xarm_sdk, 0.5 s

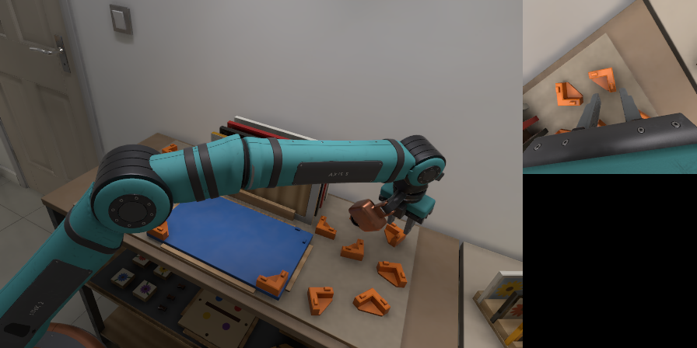R 711 -747 89, 25 -12 -96, -39 -92 1, 35. Camera -10 -648 645, 76 31 -57, 42 -90 8
arm.set_servo_cartesian([711.3, -747.2, 88.8, 179.6, -16.1, -23.1])
arm.set_gripper_position(271)

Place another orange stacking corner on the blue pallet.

arm.set_servo_cartesian([725.9, -760.3, 70.5, 180.0, -17.1, -25.2])
